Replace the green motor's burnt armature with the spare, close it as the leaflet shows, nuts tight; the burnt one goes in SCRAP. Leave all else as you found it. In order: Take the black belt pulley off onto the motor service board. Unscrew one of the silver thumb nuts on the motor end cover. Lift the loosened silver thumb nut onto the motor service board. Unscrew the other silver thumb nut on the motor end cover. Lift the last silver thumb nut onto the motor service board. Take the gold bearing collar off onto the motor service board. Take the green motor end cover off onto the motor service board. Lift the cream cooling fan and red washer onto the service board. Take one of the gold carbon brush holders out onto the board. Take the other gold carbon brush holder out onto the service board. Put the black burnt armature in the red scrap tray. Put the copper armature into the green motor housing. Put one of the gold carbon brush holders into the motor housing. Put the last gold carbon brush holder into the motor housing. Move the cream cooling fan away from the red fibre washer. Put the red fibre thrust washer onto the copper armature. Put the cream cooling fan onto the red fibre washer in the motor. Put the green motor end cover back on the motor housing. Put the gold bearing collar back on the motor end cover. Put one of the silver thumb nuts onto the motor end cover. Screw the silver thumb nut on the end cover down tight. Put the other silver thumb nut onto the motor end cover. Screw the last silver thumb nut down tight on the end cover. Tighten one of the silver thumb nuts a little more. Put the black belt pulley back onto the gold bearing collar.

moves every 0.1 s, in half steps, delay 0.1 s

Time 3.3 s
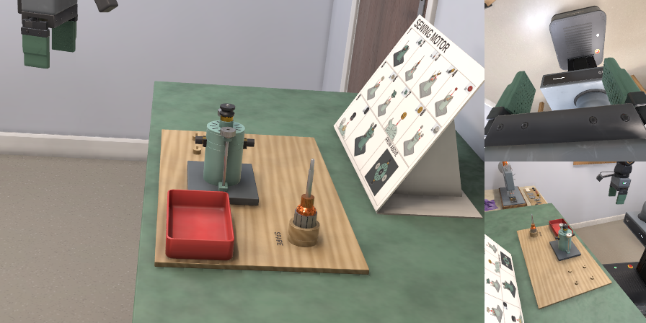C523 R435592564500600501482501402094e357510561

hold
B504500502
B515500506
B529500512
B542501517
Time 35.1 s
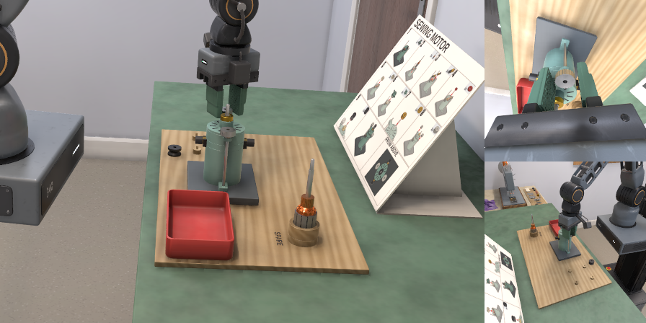C523 R506619589500600500590500543032e441518567

R500500500501616502500
R502500499500616500500
R500500500500616500500
R500500500500616500500
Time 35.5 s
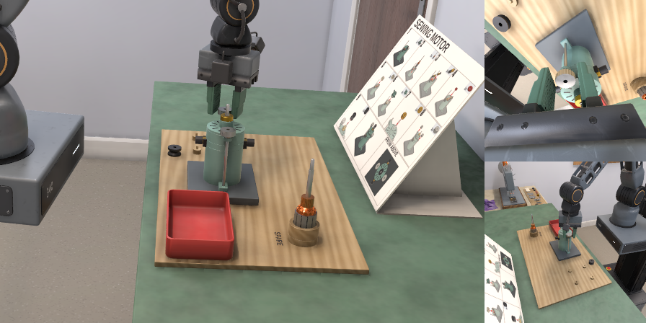C523 R506619589500600501592500461032e441518567

R500500500500614500500
R500500500500614500500
R499500498500616500500
R499500498500614500500
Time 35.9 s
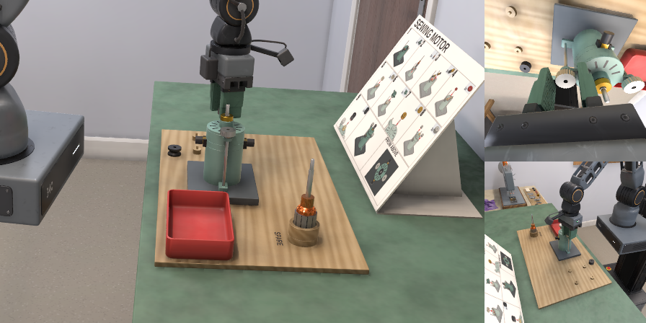C523 R506619589500600500520500402032e441518567

R500500500501614502500
R500500500501616502500
R500500500500616500500
R500500500500616500500
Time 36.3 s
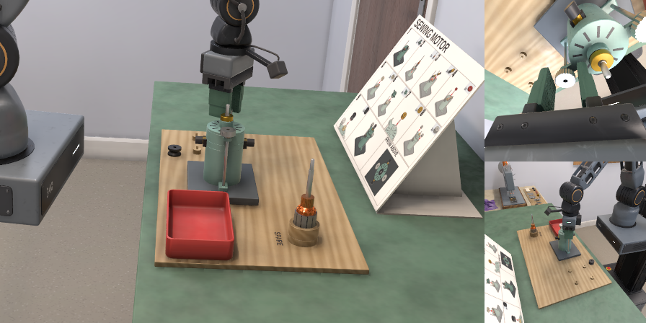C523 R506619589499600501449500414032e442518567

R500500500500616500500
R500500500500616500500
R500500500500616500500
R500498500500616500500
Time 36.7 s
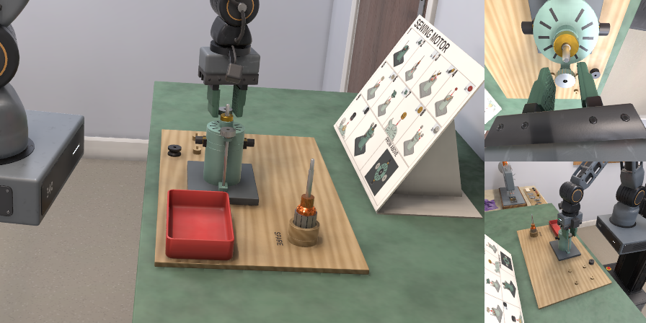C523 R506619589499600501402500482032e442518567

R500500500500608500487
R500500500500568500500
R500500500500518500500
R500500500500456500500
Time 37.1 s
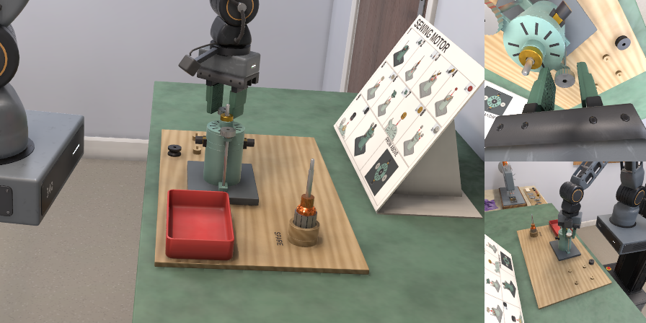C523 R506619589500600501414499552032e441518567

R500500500500410500500
R500500500500390500500
R500498500500384500500
R500498500500384500500
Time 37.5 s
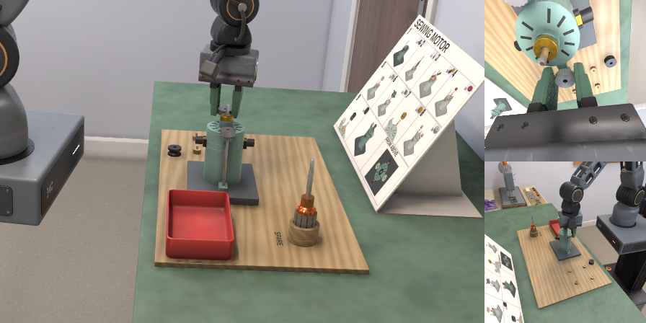C523 R506619589500600501400500501025e441518567

R500498500500384500500
R500498500500384500500
R500498500500384500500
R500498500500386500500
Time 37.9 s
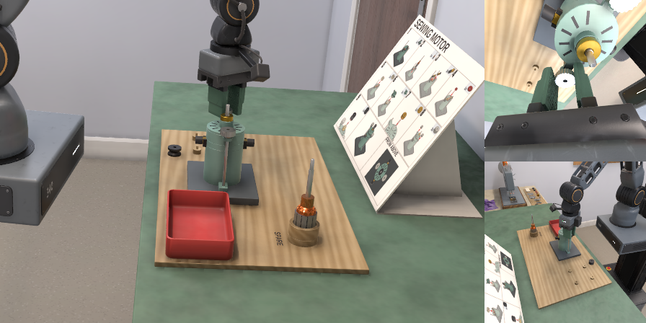C523 R506619589499600500434500425025e441518567

R500498500500386500500
R500498500500384500500
R500498500500384500500
R500498500500384500500
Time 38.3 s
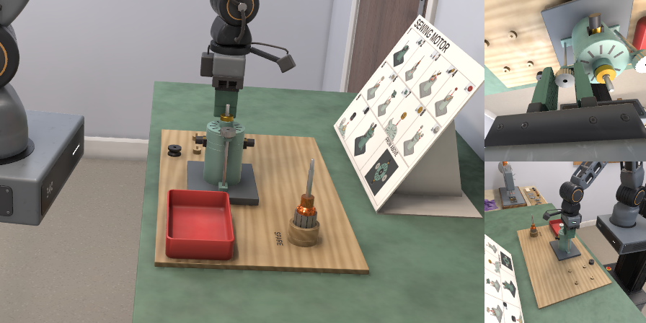C523 R506619589499600500523500403025e441518567

R500498500500384500500
R500498500500384500500
R500496500500384500500
R500496500500386500500
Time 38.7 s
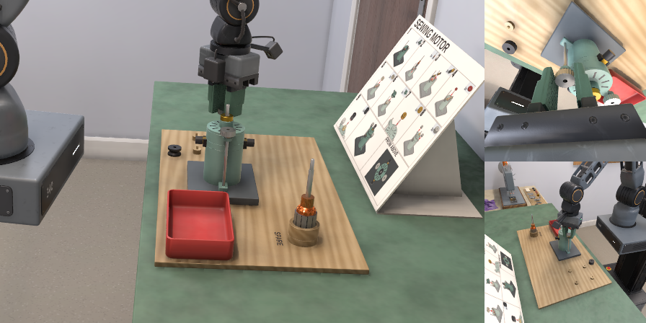C523 R506619589500600500589500454025e441518567

R500496500500384500500
R500496500500384500500
R500496500500386500500
R500500500500386500500
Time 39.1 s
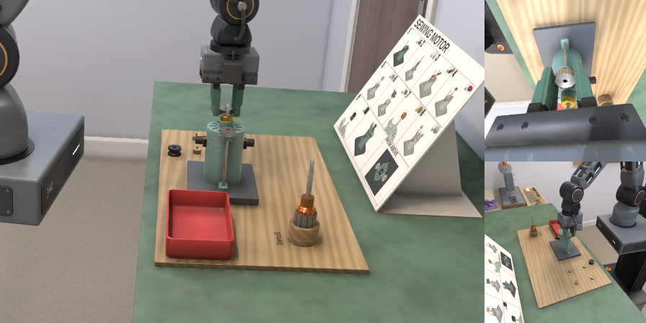C523 R506618589500600500593500536025e441518567

R500500500500384500500
R500500500500384500500
R500500500500392500500
R500500500500432500500
